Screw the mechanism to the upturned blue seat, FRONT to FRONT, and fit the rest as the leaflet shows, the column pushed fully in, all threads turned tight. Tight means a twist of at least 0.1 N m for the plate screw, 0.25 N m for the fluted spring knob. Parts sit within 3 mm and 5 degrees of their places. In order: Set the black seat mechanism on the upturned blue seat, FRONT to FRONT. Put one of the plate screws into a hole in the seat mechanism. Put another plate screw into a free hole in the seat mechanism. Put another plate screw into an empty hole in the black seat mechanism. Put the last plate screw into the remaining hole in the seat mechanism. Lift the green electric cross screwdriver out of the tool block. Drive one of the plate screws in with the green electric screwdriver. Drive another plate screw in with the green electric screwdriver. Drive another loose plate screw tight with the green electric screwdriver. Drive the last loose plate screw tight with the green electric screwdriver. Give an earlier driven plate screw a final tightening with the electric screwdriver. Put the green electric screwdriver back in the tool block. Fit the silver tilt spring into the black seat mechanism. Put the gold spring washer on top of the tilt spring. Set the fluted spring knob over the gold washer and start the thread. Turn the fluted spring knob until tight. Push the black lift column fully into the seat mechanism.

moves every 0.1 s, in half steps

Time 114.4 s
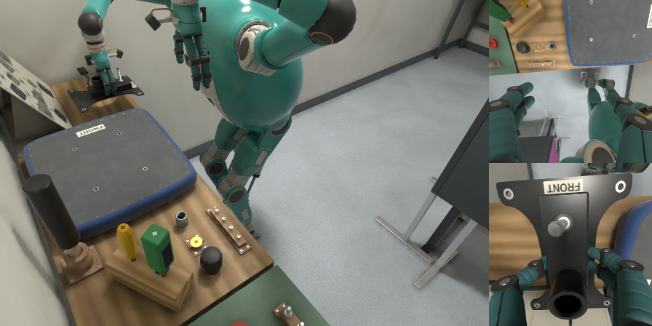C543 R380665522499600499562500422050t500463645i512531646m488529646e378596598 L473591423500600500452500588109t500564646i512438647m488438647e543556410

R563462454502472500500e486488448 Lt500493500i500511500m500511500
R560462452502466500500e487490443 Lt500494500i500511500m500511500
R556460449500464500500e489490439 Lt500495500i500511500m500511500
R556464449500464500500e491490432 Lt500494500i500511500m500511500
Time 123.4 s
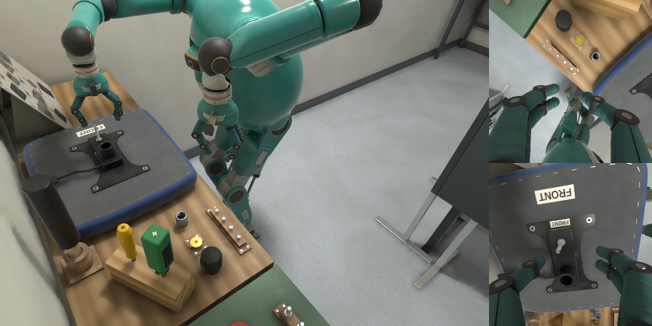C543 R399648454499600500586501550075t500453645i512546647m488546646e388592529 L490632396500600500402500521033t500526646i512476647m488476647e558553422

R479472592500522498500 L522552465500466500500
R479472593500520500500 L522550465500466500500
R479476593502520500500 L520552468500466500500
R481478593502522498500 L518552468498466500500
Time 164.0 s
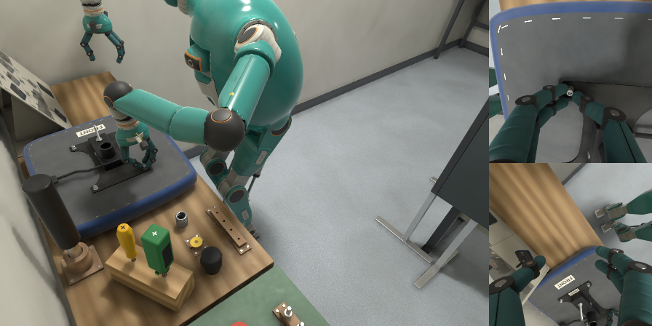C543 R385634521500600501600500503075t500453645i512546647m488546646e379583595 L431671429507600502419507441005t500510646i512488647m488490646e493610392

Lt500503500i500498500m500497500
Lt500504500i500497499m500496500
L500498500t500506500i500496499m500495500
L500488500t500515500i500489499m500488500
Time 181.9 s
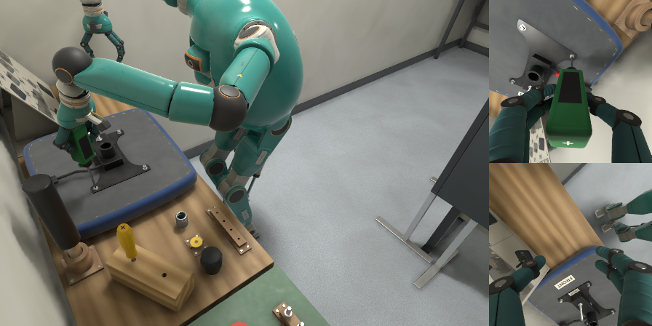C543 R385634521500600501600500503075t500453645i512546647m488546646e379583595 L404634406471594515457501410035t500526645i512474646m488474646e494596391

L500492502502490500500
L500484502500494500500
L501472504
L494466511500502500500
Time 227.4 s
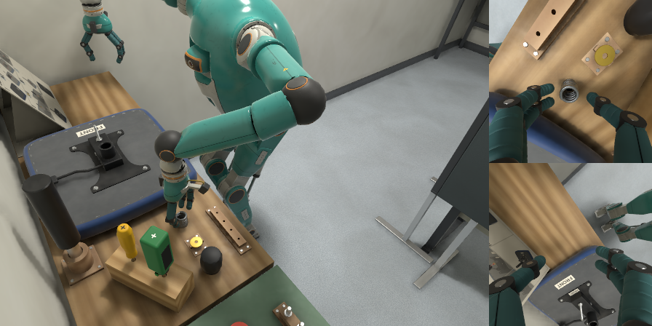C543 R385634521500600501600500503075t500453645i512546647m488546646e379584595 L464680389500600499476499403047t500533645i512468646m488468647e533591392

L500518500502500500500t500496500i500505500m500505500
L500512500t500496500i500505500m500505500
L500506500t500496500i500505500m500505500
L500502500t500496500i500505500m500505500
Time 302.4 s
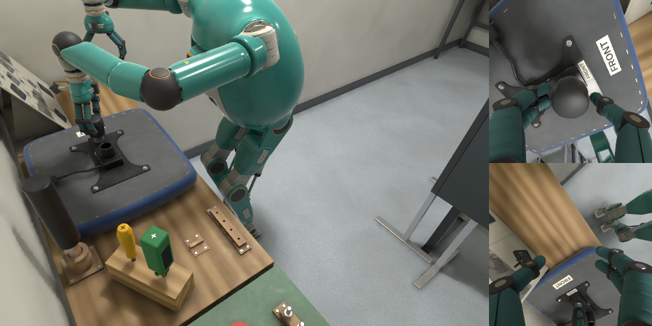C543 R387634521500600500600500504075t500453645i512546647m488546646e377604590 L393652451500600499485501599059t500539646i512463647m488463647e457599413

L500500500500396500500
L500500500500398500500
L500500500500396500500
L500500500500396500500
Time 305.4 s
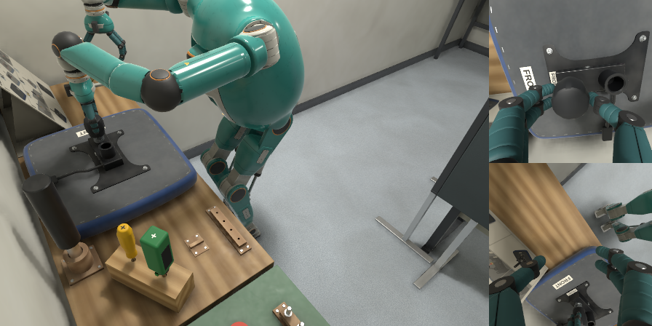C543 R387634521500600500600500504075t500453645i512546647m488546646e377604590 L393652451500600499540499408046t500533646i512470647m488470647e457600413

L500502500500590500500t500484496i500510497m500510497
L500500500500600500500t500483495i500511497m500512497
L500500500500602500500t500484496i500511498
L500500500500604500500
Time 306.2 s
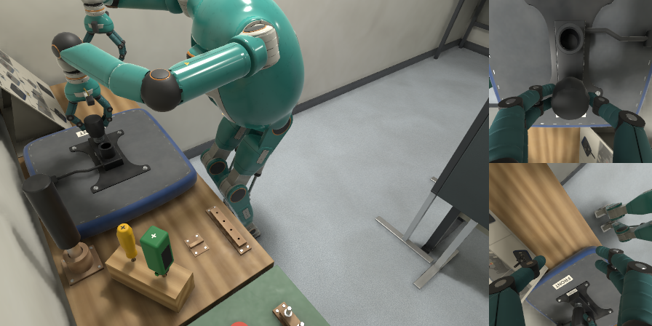C543 R387634521500600500600500504075t500453645i512546647m488546646e377604590 L393652450500600499411500455044t500531645i512471646m488470646e457600413

L500500502500604500500
L502500502500604500500
L502500502500602500500
L502500502500602500500
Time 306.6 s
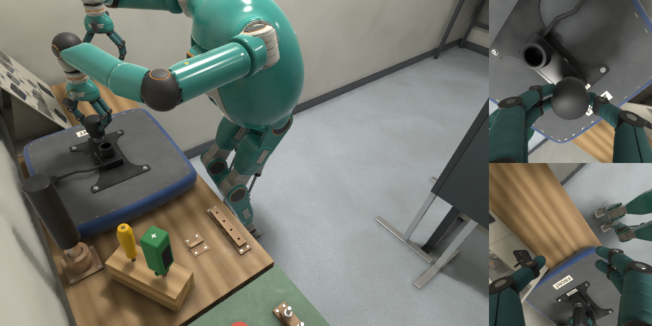C543 R387634521500600500600500504075t500453645i512546647m488546646e377604590 L393653451500600499405500531044t500531645i512471646m488470646e457600413

L502500502500602500500
L502500502500602500500
L502500502500604500500
L502500500500604500500
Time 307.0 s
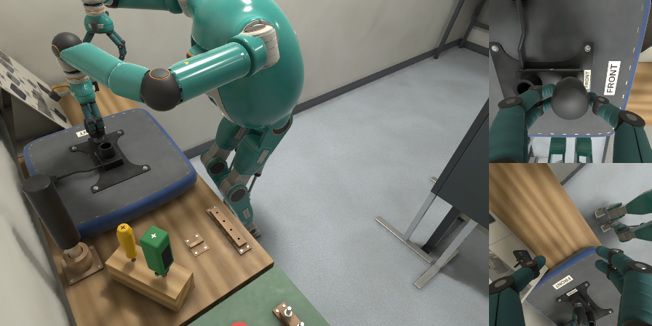C543 R387634521500600500600500504075t500453645i512546647m488546646e377604590 L393653451500600499454501589044t500531645i512471646m488470646e457600413

L502500500500602500500
L502500500500602500500
L502500500500602500500
L502500500500602500500
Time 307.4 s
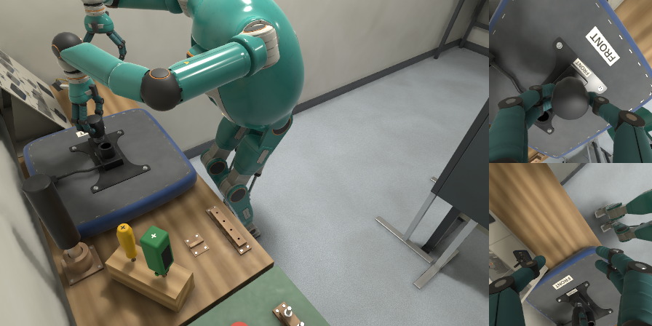C543 R387634521500600500600500504075t500453645i512546647m488546646e377604590 L393653451500600499530501595044t500531645i512471646m488470646e457599413

L502500500500604500500
L502500500498604500500
L502500498498602500500
L502500498500602498500
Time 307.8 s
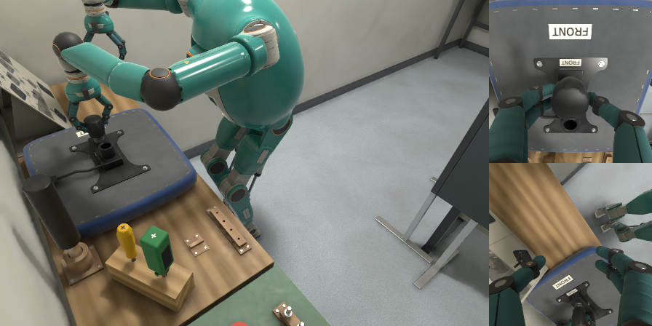C543 R387634521500600500600500504075t500453645i512546647m488546646e377604590 L393653451500600499589501546044t500531645i512470646m488470646e457599413

L500500498500602498500
L500500498500602500500
L500500498500594500500
L500500498500558500500
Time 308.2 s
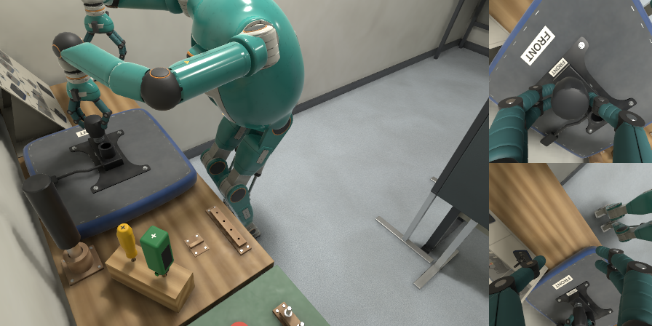C543 R387634521500600500600500504075t500453645i512546647m488546646e377604590 L393653451500600499596499473044t500531645i512470646m488470646e457599413

L500498500500522500500
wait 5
L500498498
hold
hold
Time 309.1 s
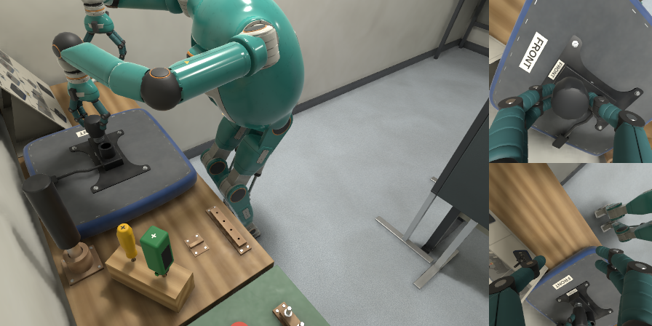C543 R387634521500600500600500504075t500453645i512546647m488546646e377604590 L393653451500600499593499464044t500531645i512470646m488470646e457599413

L500498498500496500500t500492498i500506499m500506499
L500498498500494500500t500499500i500501500m500501500
L500498500500492500500t500502500i500499500m500499500
L500498500500490500500t500503500i500497500m500497500
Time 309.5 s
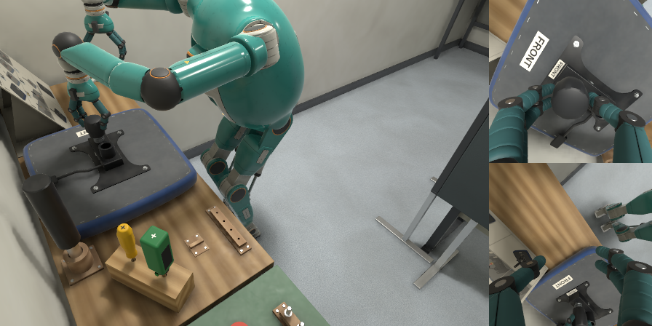C543 R387634521500600500600500504075t500453645i512546647m488546646e377604590 L393652451500600499595500468046t500533645i512469647m488469647e458599413

L500498500500482500500t500503500i500496500m500496500
L500500498500468500500t500505500i500494500m500495500
L500500500500440500500t500504500
L500500500500412500500i500497500e500494500
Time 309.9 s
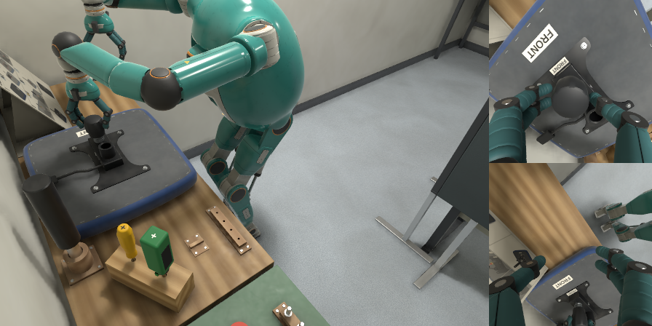C543 R387634521500600500600500504075t500453645i512546647m488546646e377604590 L393652450500600499600500495056t500537645i512464647m488464647e458599413

L500500502500398500500
L500500500500396500500
L502502500500396500500
L500502500500396500500
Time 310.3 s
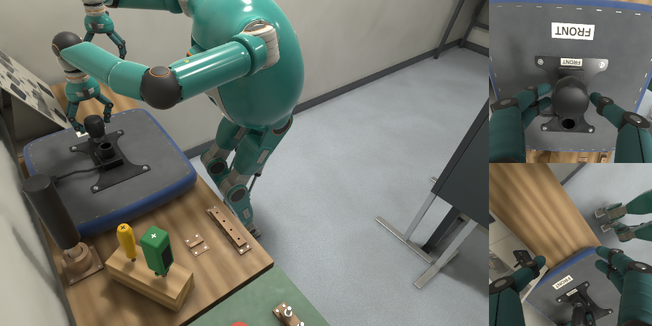C543 R387634521500600500600500504075t500453645i512546647m488546646e377604590 L393652451500600499574501567058t500538645i512463647m488464646e458598413

L500500500500396500500
L500500500500396500500
L500500500500396500500
L500500500500396500500
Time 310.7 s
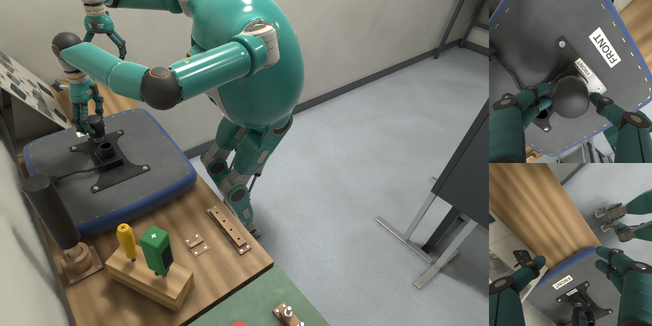C543 R387634521500600500600500504075t500453645i512546647m488546646e377604590 L393652451501600499504501600058t500538645i512463647m488464646e457599413

L500500500500398500500
L500500500500396500500
L500500500500396500500
L500500500500396500500
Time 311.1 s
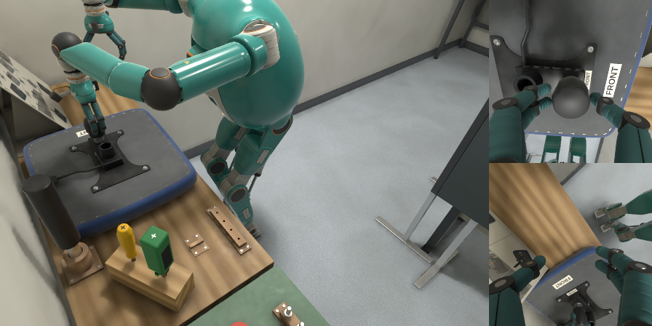C543 R387634521500600500600500504075t500453645i512546647m488546646e377604590 L393652451501600499432501573058t500538645i512463647m488464646e457599413

L500500500500396500500
L500500500500396500500
L500500500500398500500
L500500500500398500500
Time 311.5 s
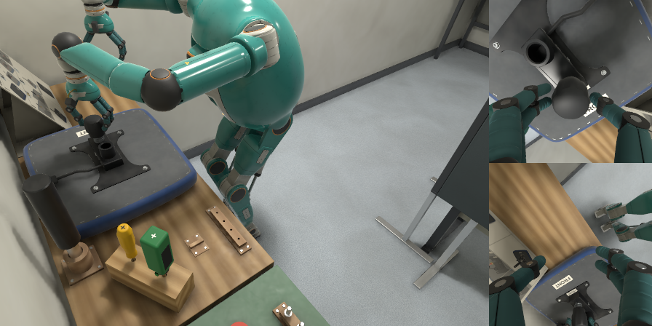C543 R387634521500600500600500504075t500453645i512546647m488546646e377604590 L393652451500600499400500503058t500538645i512463647m488464646e458600413

L500500502500396500500
L500500502500396500500
L500500500500396500500
L500500500500396500500
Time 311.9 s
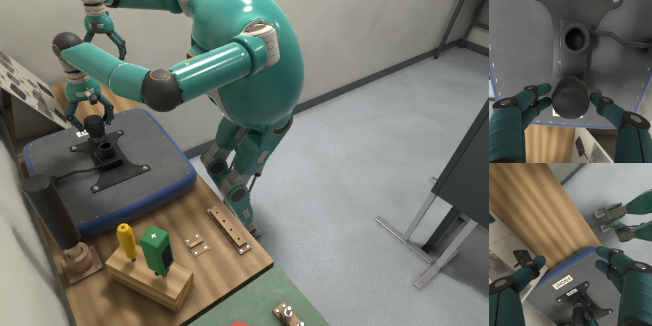C543 R387634521500600500600500504075t500453645i512546647m488546646e377604590 L393652451500600499427499431058t500538645i512463647m488464646e458600413

L500500500500396500500
L500500500500396500500
L500500500500396500500
L500500500500396500500e500494500
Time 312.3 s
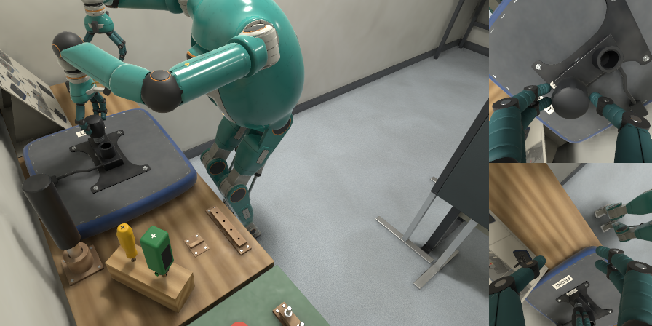C543 R387634521500600500600500504075t500453645i512546647m488546646e377604590 L393652451500600499498499400058t500538645i512463647m488464646e458601413

L500500500500396500500
L500498498500404500500
L500500500500440500500
hold
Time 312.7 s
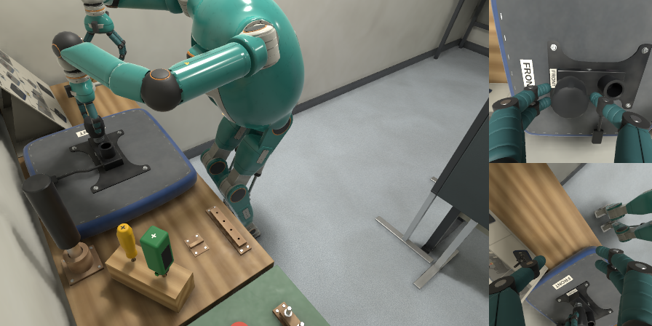C543 R387634521500600500600500504075t500453645i512546647m488546646e377604590 L393652451500600499559499419058t500538645i512463647m488464646e457600413

hold
hold
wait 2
L500502500
hold
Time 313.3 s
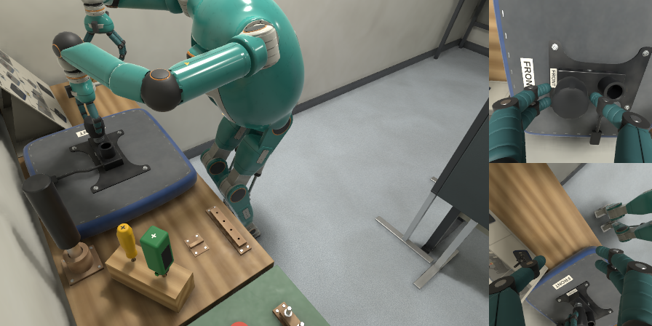C543 R387634521500600500600500504075t500453645i512546647m488546646e377604590 L393653451500600499560499420058t500538645i512463647m488464646e457600413

hold
hold
L500500500502504500500t500495500i500505500m500505500
L500500500502508500500
L500500498500510500500t500495500i500505500m500505500
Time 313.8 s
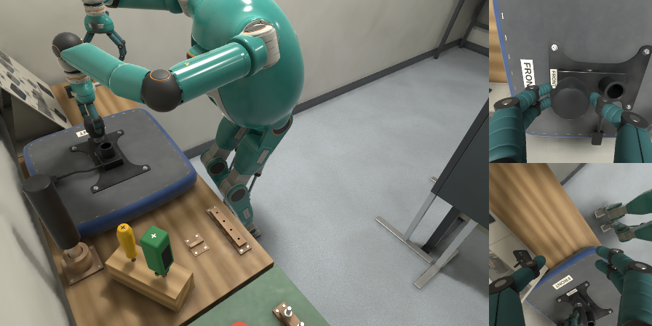C543 R387634521500600500600500504075t500453645i512546647m488546646e377604590 L393653451500600499557499418052t500535645i512466647m488466647e458600413

L500500500500514500500t500495500i500505500m500505500
L500500500500524500500t500495500i500505500m500505500
L500500500500540500500t500498500i500502500m500502500
L500500500500566500500t500492498i500506499m500505499
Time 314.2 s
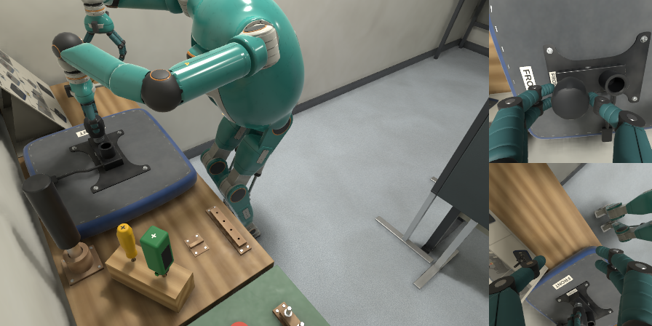C543 R387634521500600500600500504075t500453645i512546647m488546646e377604590 L393653451500600499540499408047t500533646i512469647m488469647e458600413

L500500500500590500500t500486496i500510497m500510497
L500500500500600500500t500484496i500511497m500511497
L500498500500602500500t500484496i500512497m500512497
L500498500500604500500
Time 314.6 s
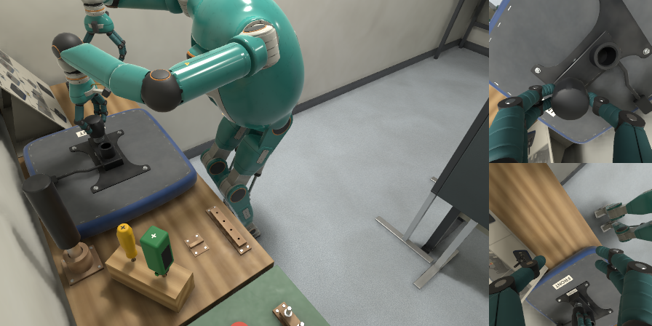C543 R387634521500600500600500504075t500453645i512546647m488546646e377604590 L393653451500600499470500405044t500531645i512470646m488470646e458600413

L500498500500604500500
L500498502500602500500
L500498502500602500500
L500498502500604500500
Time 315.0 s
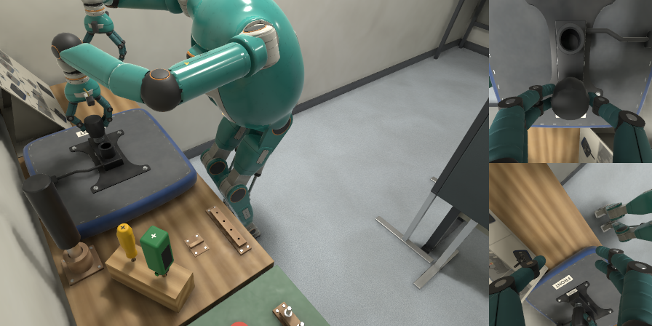C543 R387634521500600500600500504075t500453645i512546647m488546646e377604590 L393653450501600499411500454044t500531645i512470646m488470646e457600413

L500498502500604500500
L502498502500602500500
L502498502500602500500
L502498502500604500500
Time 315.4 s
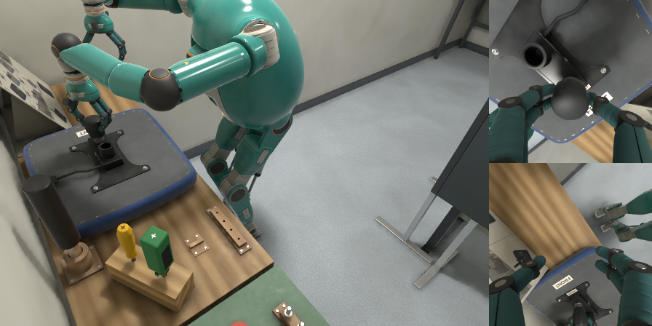C543 R387634521500600500600500504075t500453645i512546647m488546646e377604590 L393653450501600499405501530044t500531645i512471646m488470646e457600413

L502498502500604500500
L502498502500602500500
L502498502500602500500
L504498501500604500500
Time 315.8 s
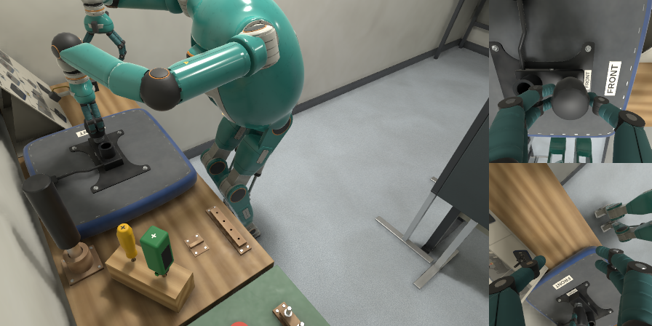C543 R387634521500600500600500504075t500453645i512546647m488546646e377604590 L393653451501600499453501588044t500531645i512471646m488470646e457599414

L504498499500604500500
L504500499500602500500
L504498499500602500500
L504498499500604498500
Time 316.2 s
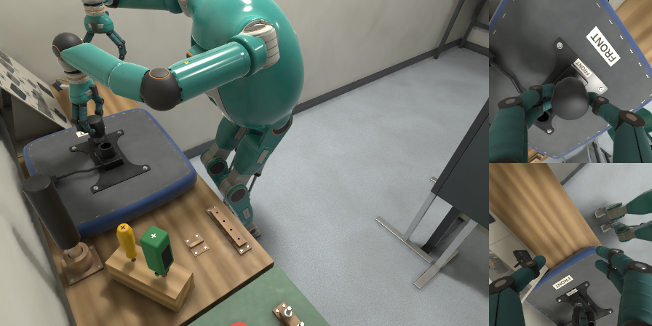C543 R387634521500600500600500504075t500453645i512546647m488546646e377604590 L393653451500600499530501596044t500531645i512470646m488470646e457599413

L504498499500604498500
L504498497500602500500
L502498498500602500500
L502498498500602500500
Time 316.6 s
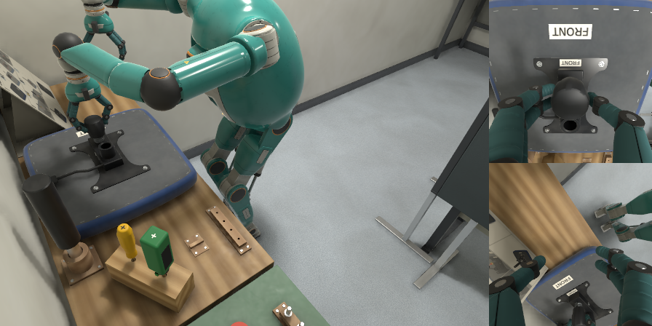C543 R387634521500600500600500504075t500453645i512546647m488546646e377604590 L393653451500600499589500547044t500531645i512470646m488470646e457599413

L502498498500602500500
L502498498500602500500
L502498498500596500500
L502498498500560500500
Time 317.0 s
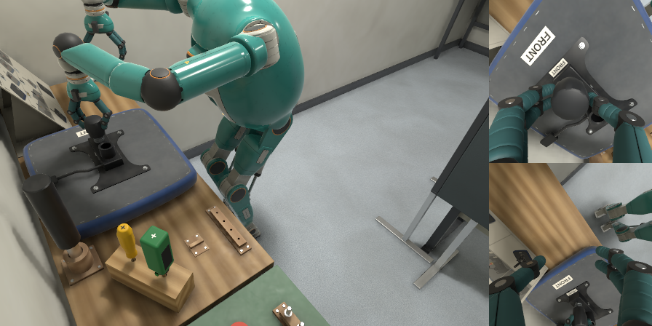C543 R387634521500600500600500504075t500453645i512546647m488546646e377604590 L393653451500600499596500473044t500531645i512470646m488470646e458599413

hold
L500498498
hold
Lt500488497i500509498m500509498
Lt500496499i500503499m500503499
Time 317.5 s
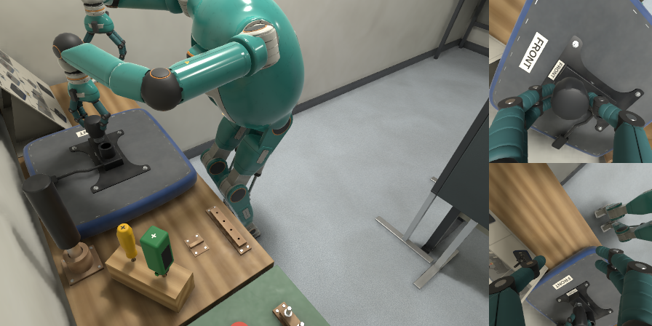C543 R387634521500600500600500504075t500453645i512546647m488546646e377604590 L393653451500600499593500464044t500531645i512470646m488470646e458599413

L500498498500494500500t500501500i500499500m500499500
L500498498500492500500t500502500i500498500m500498500
L500500498500490500500t500503500i500497500m500497500
L500500500498482500500t500504500i500496500m500496500
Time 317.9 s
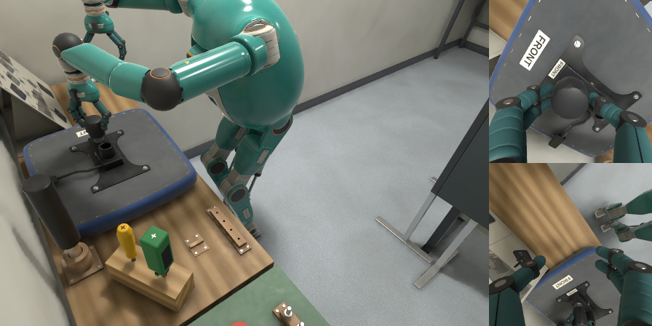C543 R387634521500600500600500504075t500453645i512546647m488546646e377604590 L393653451500600499596500471050t500534645i512467646m488467646e458599413

L500500500500468500500t500505500i500495500m500496500
L500500502500440500500
L500500500500410500500i500498500e498494500
L500500500500400500500
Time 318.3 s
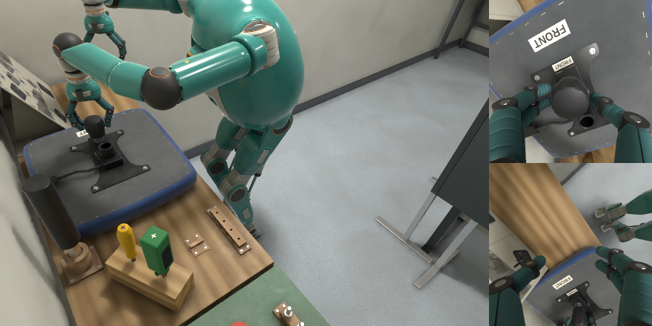C543 R387634521500600500600500504075t500453645i512546647m488546646e377604590 L393653451500600499597500523057t500538645i512463646m488464646e458599413

L500500500500398500500
L500500500500396500500
L500500500500396500500
L500500500500396500500
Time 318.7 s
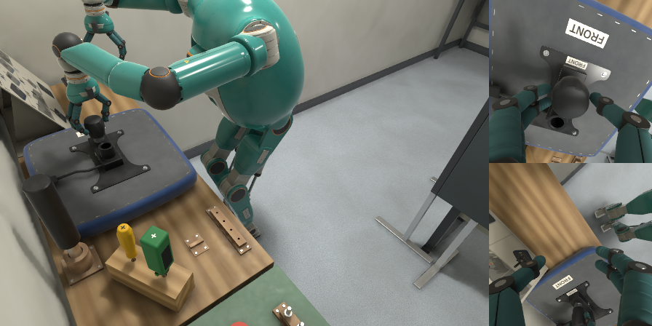C543 R387634521500600500600500504075t500453645i512546647m488546646e377604590 L393653451500600499552501585058t500538645i512463646m488464646e457599413

L500500500500396500500
L500500500500396500500
L500500500500396500500
L500500500500396500500
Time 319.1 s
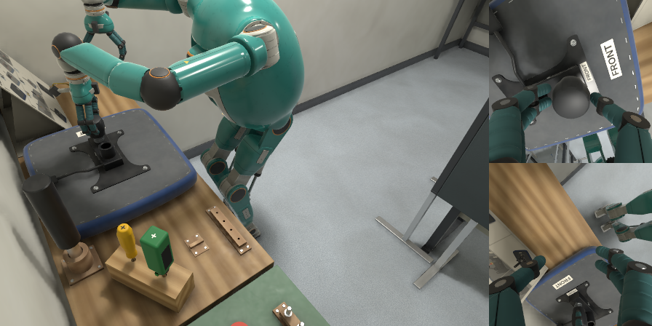C543 R387634521500600500600500504075t500453645i512546647m488546646e377604590 L393653451501600499475501597058t500538645i512463646m488464646e457599413

L500500500500398502500
L500500500500396502500
L500500500500396500500
L500500500500396500500
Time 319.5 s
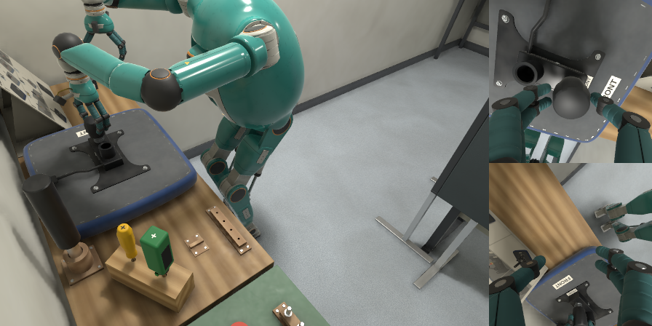C543 R387634521500600500600500504075t500453645i512546647m488546646e377604590 L393653451500600499414501551058t500538645i512463646m488464646e458600413

L500500500500396500500
L500500500500396500500
L500500500500396500500
L500500500500398500500
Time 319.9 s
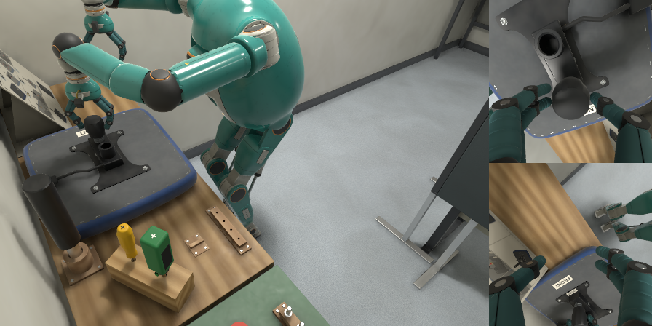C543 R387634521500600500600500504075t500453645i512546647m488546646e377604590 L393653450500600499403500474058t500538645i512463646m488464646e458600413

L500500500500398500500
L500500500500396500500
L500500500500396500500
L500500500500396500500
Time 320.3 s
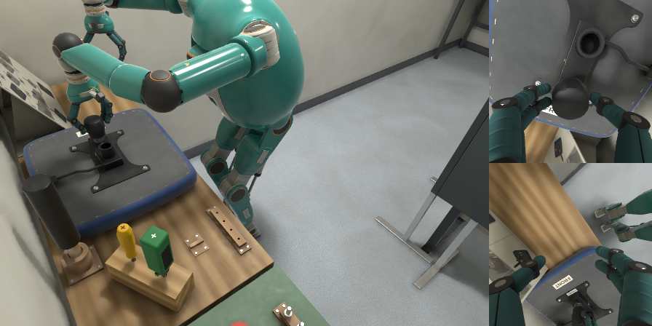C543 R387634521500600500600500504075t500453645i512546647m488546646e377604590 L393653451500600499450499413058t500538645i512463646m488464646e458600413

L500500500500396500500
L500500500500396500500
L500500500500396500500e500496500
L500500500500398500500
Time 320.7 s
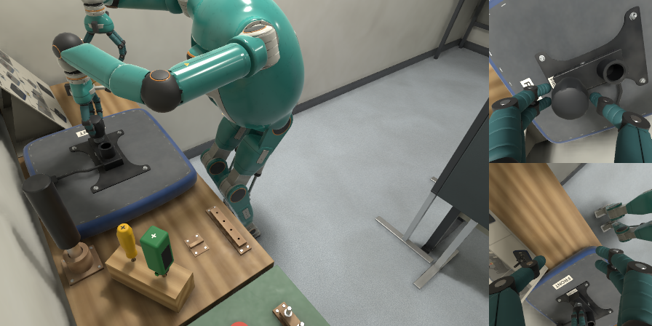C543 R387634521500600500600500504075t500453645i512546647m488546646e377604590 L393653451500600499527499404058t500538645i512463646m488464646e457600413

L500500500500404500500
L500500500500440500500
L500500500500480500500
hold
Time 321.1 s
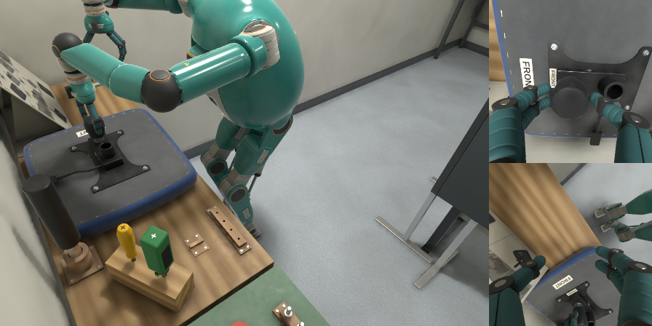C543 R387634521500600500600500504075t500453645i512546647m488546646e377604590 L393653451500600499560499420058t500538645i512463646m488464646e457600413

hold
L500500500500504500500t500495500i500505500m500505500
L500500500500508500500
L500500500500512500500t500495500
